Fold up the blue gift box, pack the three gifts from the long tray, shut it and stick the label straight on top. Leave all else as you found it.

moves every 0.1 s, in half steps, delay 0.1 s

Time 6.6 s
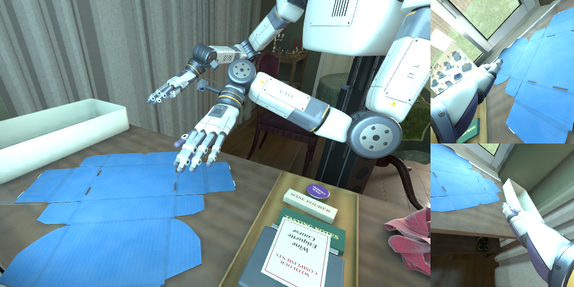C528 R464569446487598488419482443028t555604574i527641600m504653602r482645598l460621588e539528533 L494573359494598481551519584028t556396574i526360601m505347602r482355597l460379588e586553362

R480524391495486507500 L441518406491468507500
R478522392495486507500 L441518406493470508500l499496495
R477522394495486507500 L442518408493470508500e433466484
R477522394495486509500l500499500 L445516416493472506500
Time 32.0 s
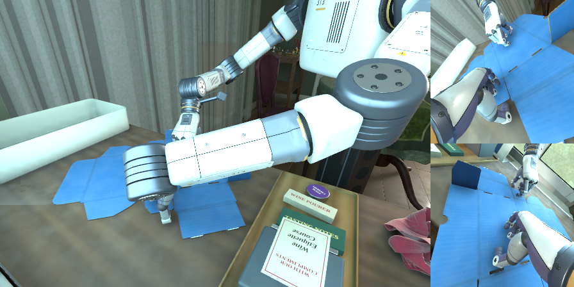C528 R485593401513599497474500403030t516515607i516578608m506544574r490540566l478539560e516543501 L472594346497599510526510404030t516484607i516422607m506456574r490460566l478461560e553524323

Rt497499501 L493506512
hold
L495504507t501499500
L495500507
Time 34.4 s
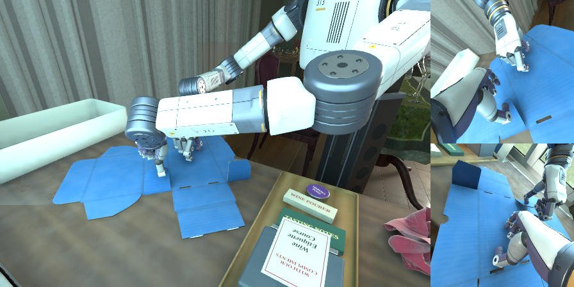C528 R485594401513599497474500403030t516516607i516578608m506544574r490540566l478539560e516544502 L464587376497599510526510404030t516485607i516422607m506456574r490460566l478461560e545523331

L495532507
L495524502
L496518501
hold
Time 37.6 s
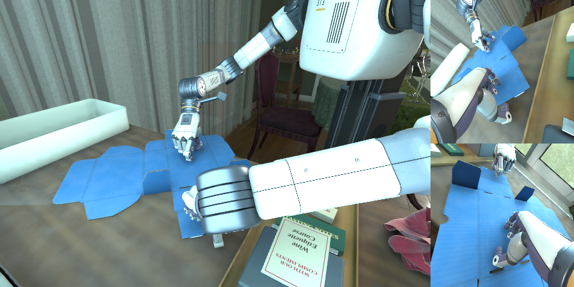C528 R485594401513599497474500403030t516516607i516578608m506544574r490540566l478539560e515544502 L499594332497599510526510404030t516484607i516422607m506456574r490460566l478461560e579522302

L493506514
L495506509
L495504507
L496502505
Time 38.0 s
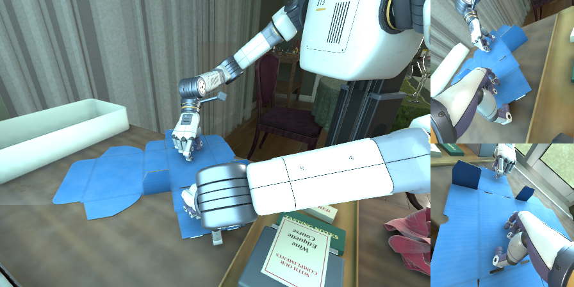C528 R485594401513599497474500403030t515516607i516578608m506544574r490540566l478539560e515544502 L499594334497600510526510404031t516485607i516422607m506456574r490460566l478461560e579522303

L495496507
L495488507
L494480511
L493474512t501497498
L491470518
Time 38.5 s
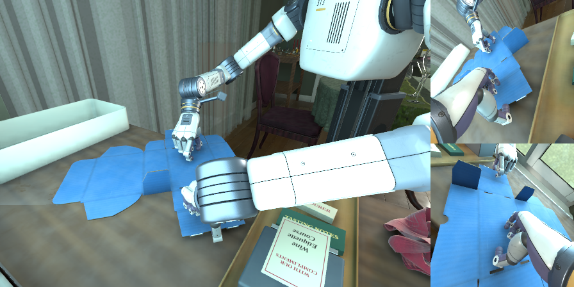C528 R485594401513599497474500403030t515515607i516578608m506544574r490540566l478539560e515544502 L499591334497599510527510404032t516486608i516422607m506456574r490460566l478461560e579521302

L492468523
Rt498499502 L490462526t500496497e496480492
L492456529t500495497
L490450534
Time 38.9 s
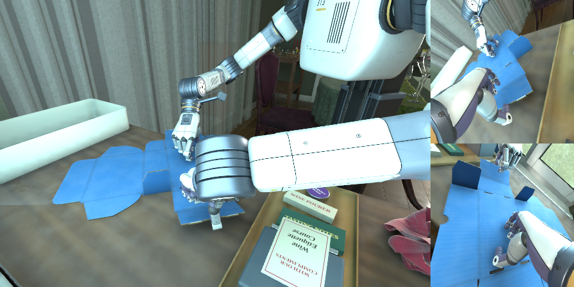C528 R485593401513599497474500403030t515515607i516578608m506544574r490540566l478539560e515544502 L498584336497600509527510404032t516486608i516422607m506456574r490460566l478461560e580518301

L487448540
L484444545t500499499
L483446553
L480452561t500501499
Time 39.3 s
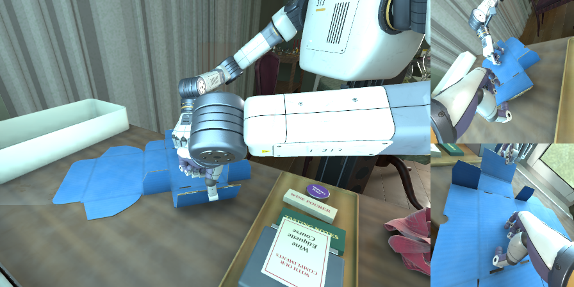C528 R485594401513599497474500403030t516516607i516578608m506544574r490540566l478539560e515544502 L496573344497599510526510404028t516482606i516422607m506456574r490460566l478461560e578515300

L479460565t500501500
L479472565t500502500e468488512
Rt497498502 L479482565t499502500
L479492563t499502500
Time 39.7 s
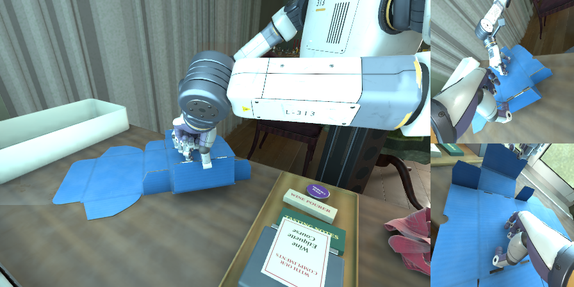C528 R485594401513599497474500403030t516516607i516578608m506544574r490540566l478539560e515544502 L493564356497599510526510404029t516483606i516422607m506456574r490460566l478461560e573512301

L480500561
L482506555
L483510551
L485514548
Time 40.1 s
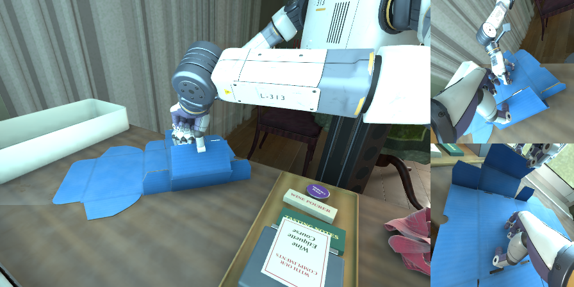C528 R485593401513599497474500403030t515515607i516578608m506544574r490540566l478539560e515544501 L489563370497599510526510404030t515484607i516422607m506456574r490460566l478461560e565513306

L484516543
L486516533
L489512524t500501500
L496490499e499488496
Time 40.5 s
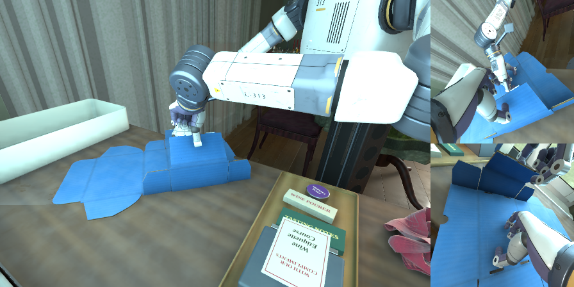C528 R485593401513599497474500403030t515515607i516578608m506544574r490540566l478539560e515544501 L487565378497599510526510404030t515484607i516422607m506456574r490460566l478461560e562515309

L501466479
L503452467
L505456470t501500499
L499470480
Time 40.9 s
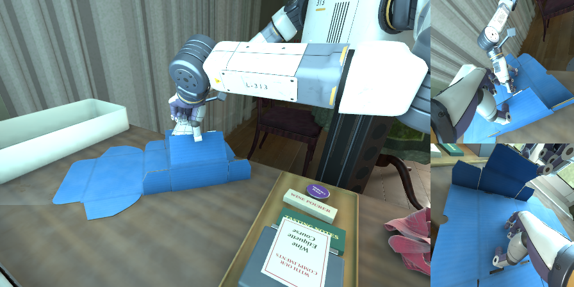C528 R485593401513599497474500403030t515515607i516578608m506544574r490540566l478539560e515544501 L488560375497599510526510404031t515485607i516422607m506456574r490460566l478461560e563512307

Lt501500500
L496502499
L496504499
hold
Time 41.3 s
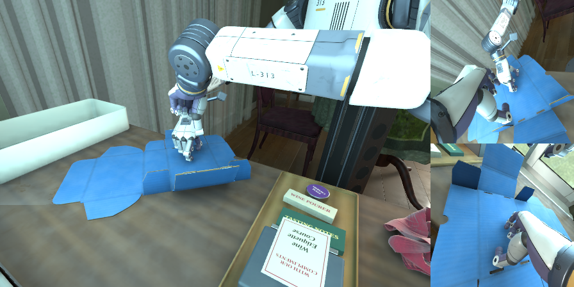C528 R485593401513599497474500403030t515515607i516578608m506544574r490540566l478539560e515544501 L488556373497599510526510404031t516485607i516422607m506456574r490460566l478461560e564510306

R501516503t497497504i499502501 Lt499500500
R501496503
R504478512497496501500t497496505i499502502 L497514503501496498500
R511466529495488502500t498496503 L498532510499486496500
R521466548493478506500t501500499i500499500 L502552518499478491500
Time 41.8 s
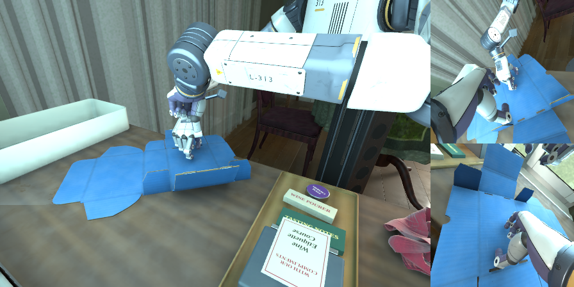C528 R486591403513599497476500403034t513512612i515580610m506544574r490540566l478539560e515543503 L488557373498599510528510405031t516485607i516422607m506456574r490460566l478461560e564510306

R528482563493472508500t503502497 L504564523498472489500
R531496571493468508500t502502499i500498500 L502572524498468489500e500516506
R530502575493466508500t502505499i501495499m500500498r500500499l501500499 L502576524497466490500e499518508
R530500575493464508500t500501501i500499500m500500499r499500500l501500500 L500574523499466491500e496520511
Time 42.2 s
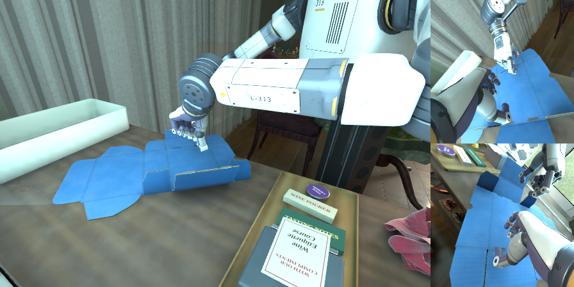C528 R491587415508599494496494400032t515514610i516579610m506544574r490540566l478539560e518540515 L488571378504600509548506412031t516485607i516422607m506456574r490460566l478461560e564514307

R531500573495466509500t501505500i501496499m500500499r500500499l500500499 L502572524500466489500
R530500569495468509500t500499500i500501500m500500501r500500501l500500501 L503568522500470489500
R527502561495472507500t500504499i500497499m500500499r500500499l500500499 L501560520499474491500
R518502543496480505500t501498497i500503499m500500501r500500501l500500501 L502554513498480495500
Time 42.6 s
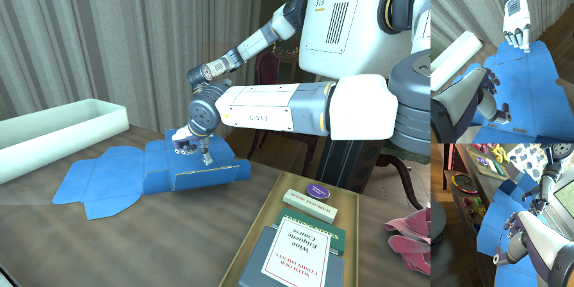C528 R497587431503599490521490403028t515517610i516576609m506544573r490540566l479539559e524534531 L489586383510599510568501426031t516485607i516422607m506456574r490460566l478461560e563520311

R508502520 L500548506
R502500505 L500546500
Rt500499499 L500544500500500500500
L500534500
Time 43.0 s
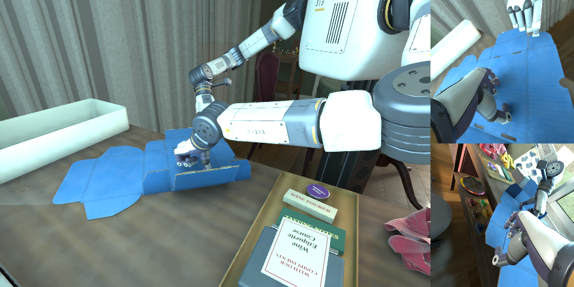C528 R498587434502599490525489404030t516515607i516578608m506544574r490540566l478539560e525533533 L489594383510599510571500430031t516485607i516422607m506456574r490460566l478461560e563523313

hold
hold
hold
L502530501
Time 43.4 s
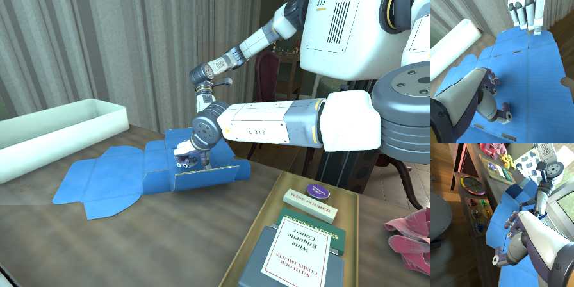C528 R499587434502599490525490404030t516515607i516578608m506544574r490540566l478539560e525533533 L489594383510599509571499430030t517485607i516422607m506456574r490460566l478461560e562524313

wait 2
R492504499
Lt498500500
R492504499
hold
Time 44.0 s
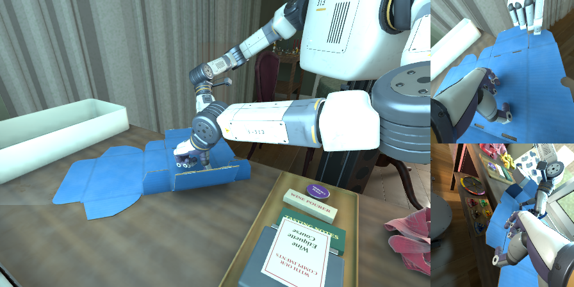C528 R498587434502599490525490404030t516515607i516578608m506544574r490540566l478539560e525533532 L489594383510599509571499430030t517485607i516422607m506456574r490460566l478461560e562524314

Lt497500500
hold
R496504499
R496514499 Lt497500501
R496528501
R494536500
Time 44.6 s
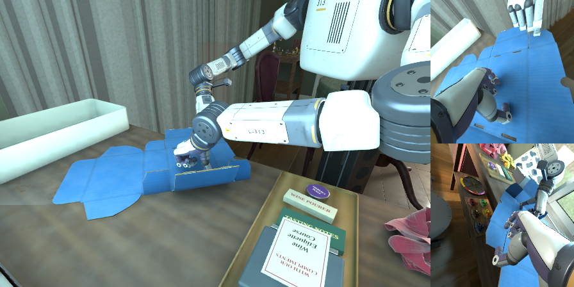C528 R498589434502599490525490404030t516515607i516578608m506544574r490540566l478539560e525534532 L489594383510599509571499430030t516485607i516422607m506456574r490460566l478461560e562524314

R494534498
R498522489 Lt496500501
R501510481500498500500
R501504481
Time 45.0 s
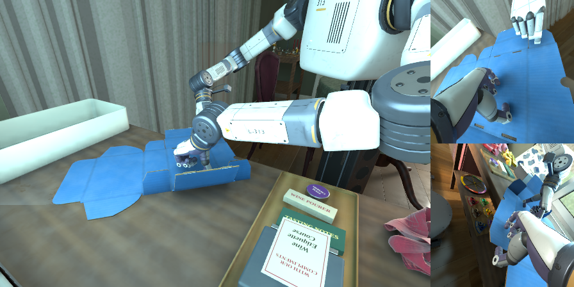C528 R498594433502599490525489404030t516515607i516578608m506544574r490540566l478539560e526536531 L489594383510599509571499430030t516485607i516422607m506456574r490460566l478461560e562523314

R498502487
R498500489t499502499
R497498490t499503499
R499492491
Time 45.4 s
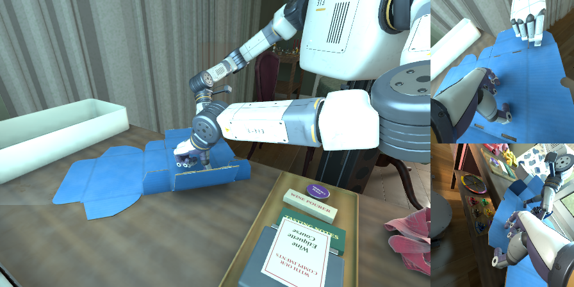C528 R499594432502599490526490404033t517513608i516578608m506544574r490540566l478539560e525537529 L489594383510599508571499430031t516485607i516422607m506456574r490460566l478461560e562523314

R499486491t498505498
R498480489
R498474487t498506497
R501468481
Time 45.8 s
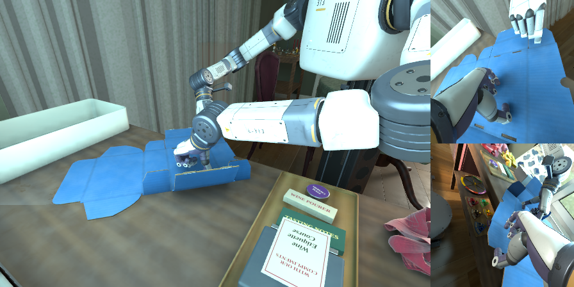C528 R499590431502599490526490404033t517513609i516578608m506544574r490540566l478539560e525536530 L489594383510599508571499430031t516485607i516422607m506456574r490460566l478461560e562523314

R502466477t498507496
R503466469 Lt496499500
R506466462t498507496
R506472453t497506497
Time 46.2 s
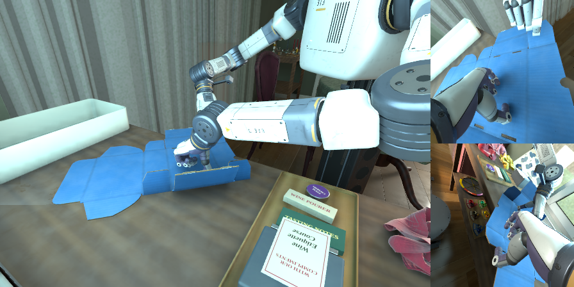C528 R499582428501600490526490404030t517516607i516578608m506544574r490540566l478539560e522534529 L489594384510599508571499430031t515485607i516422607m506456574r490460566l478461560e562523314

R508482448
R509494446e481508465
R507502447t497499500
R506508449499500497500 Lt498500501
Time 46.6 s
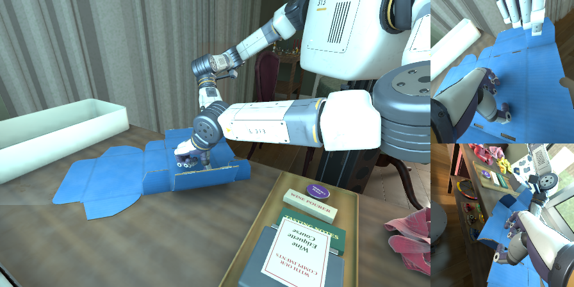C528 R502578420502599490526490404024t515522604i516578608m506544574r490540566l478539560e519535524 L489594383510599509571499430030t515484607i516422607m506456574r490460566l478461560e562524314

R506514449t499496501
R505520451t500495501
R507522451t501496501
R507530458t501496501
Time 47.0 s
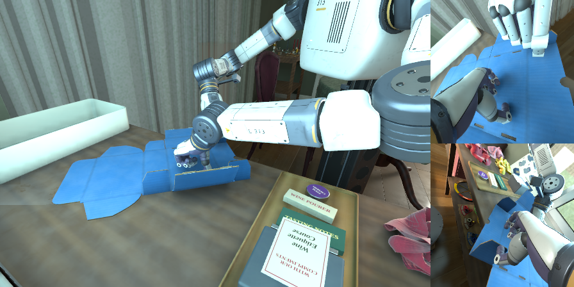C528 R504580410502599490526489404028t514518606i516578608m506544574r490540566l478539560e517538516 L489594383510599509571499430030t516484607i516422607m506456574r490460566l478461560e562523314

R505538463
R501542473t502498500
R501542481
R498536487
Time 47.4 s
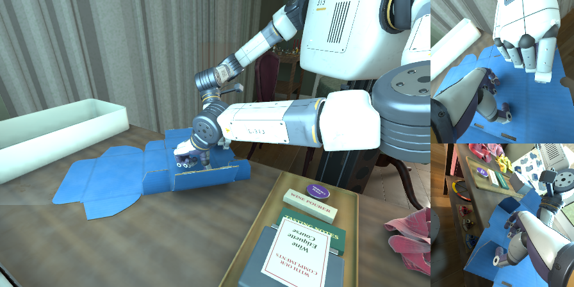C528 R506588403503599490526489404031t515515607i516578608m506544574r490540566l478539560e518543509 L489594383510599509571499430030t516484607i516422607m506456574r490460566l478461560e562523314

R497530490 Li500499500
R496522494 Lt497501501
R496516499
R496516499
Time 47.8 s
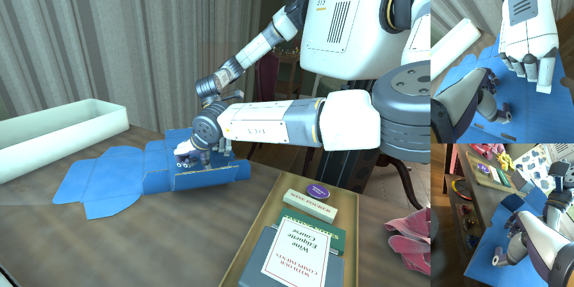C528 R507591402502599489526489404031t516515607i516578608m506544574r490540566l478539560e518544507 L489594383510599509571499430030t516484607i516421607m506456574r490460566l478461560e562523314

R496512499 Lt497500501
R496492499 Lt497500501i500501500
R494468500
R484436503
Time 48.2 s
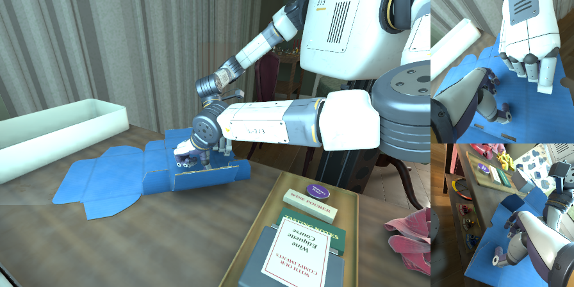C528 R507590402502599490526490404031t516515607i516578608m506544574r490540566l478539560e518544507 L489594383510599509571499430031t516485607i516421607m506456574r490460566l478461560e562523314

R469422508t500500499
R443438517t500501500
R416466527
R400494534
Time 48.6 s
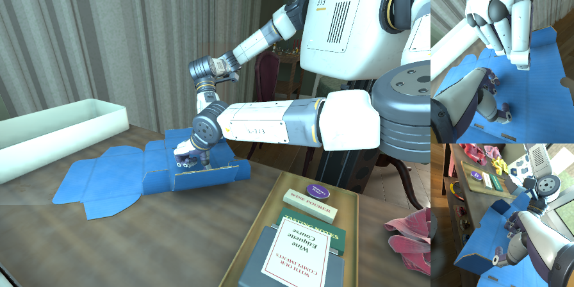C528 R499576404502599489526489404030t516516607i516578608m506544574r490540566l478539560e514539508 L489594383510599509571499430030t516484607i516422607m506456574r490460566l478461560e562523314

R398512535
R398526535
R399530531
R399534531
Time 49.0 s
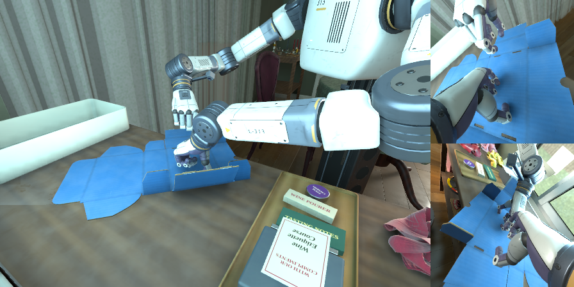C528 R480578411503599489526489404030t516516607i516578608m506544574r490540566l478539560e511535508 L489594383510599509571499430030t516484607i516422607m506456574r490460566l478461560e562523314

R400534534
R400534534
R403532533
R416528527
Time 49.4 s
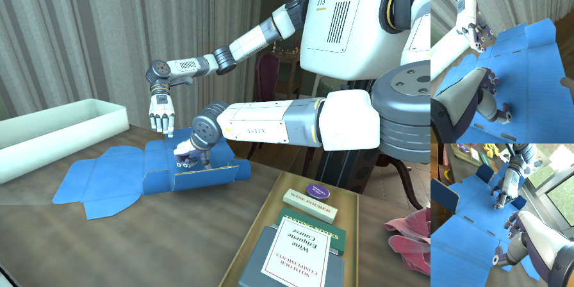C528 R460584418503599489526489404030t516516607i516578608m506544574r490540566l478539560e508534501 L489594383510599509571499430030t516485607i516422607m506456574r490460566l478461560e562523314

R435524521
R462516512
hold
R494506500
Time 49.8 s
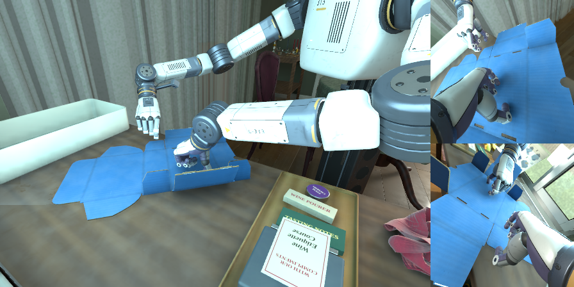C528 R450587421503599489526489404030t516516607i516578608m506544574r490540566l478539560e504531493 L489594383510599509571499430030t516485607i516422607m506456574r490460566l478461560e562523314

hold
hold
R494518498
R494532500 Lt497501501
R494540500
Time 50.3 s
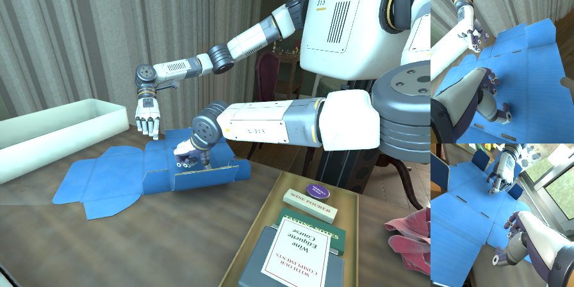C528 R450589421502599490526489404030t516516607i516578608m506544574r490540566l478539560e504531493 L489594383510599509571499430030t516485607i516422607m506456574r490460566l478461560e562523314

R494536498503500499500
R498524489
R501512481
R501506481
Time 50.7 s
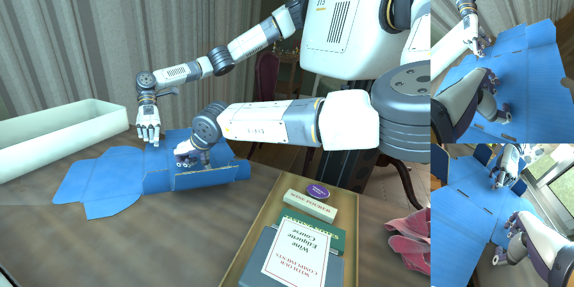C528 R450594420503600490526490404030t516516607i516578608m506544574r490540566l478539560e505533489 L489594383510599509571499430031t516485607i516422607m506456574r490460566l478461560e562523314

R498506487 Lt497500501
hold
R498506489
R497500490t499502499
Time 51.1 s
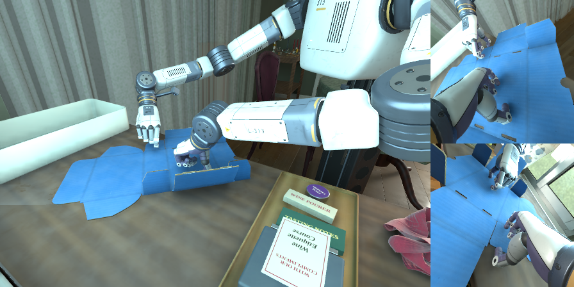C528 R450593419502600491526491404032t516514608i516578608m506544574r490540566l478539560e505533488 L489594384510599508571499430031t516485607i516422607m506456574r490460566l478461560e562523314

R500494489e496494505
R500484489t499503499e495492509
R498476487e495492509
R501470481t499504498e496492505
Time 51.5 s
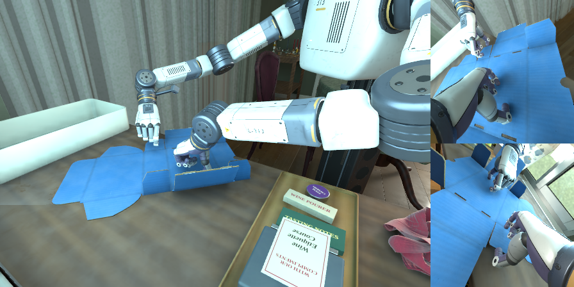C528 R450590418502600491526491404032t516513608i516578608m506544574r490540566l478539560e504531490 L489594383510599508571499430031t516485607i516422607m506456574r490460566l478461560e562523314

R502468477e494490504
R505466470t499505497
R507468464 Lt497499501
R508474456t500505498
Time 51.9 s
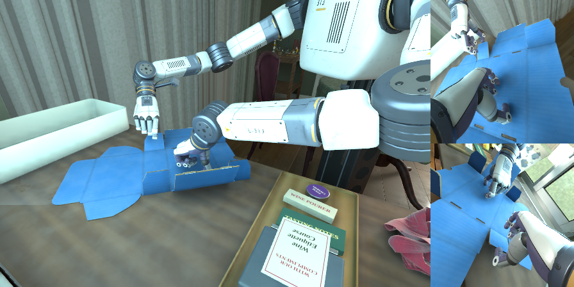C528 R451582415502600491525491404030t515515607i516578608m506544574r490540566l478539560e503529491 L489594383510599508571499430031t516485607i516422607m506456574r490460566l478461560e562523314

R510484450
R511492447
R512502445
R509512446t500499500
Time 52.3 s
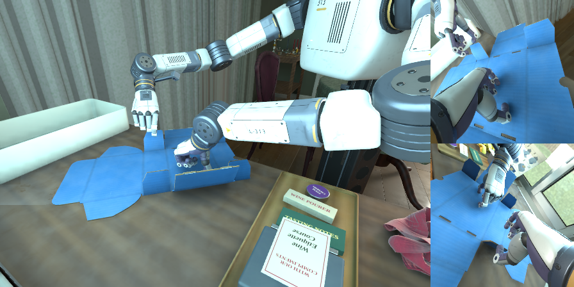C528 R453577407502600491526491404026t515520605i516578608m506544574r490540566l478539560e502528488 L489594383510599509571499430030t515484607i516422607m506456574r490460566l478461560e562523314

R508520450t500497501
R507528451t500496501
R506534453499500497500t500495501 Lt498501501
R506542460t501494501 Lt498501502
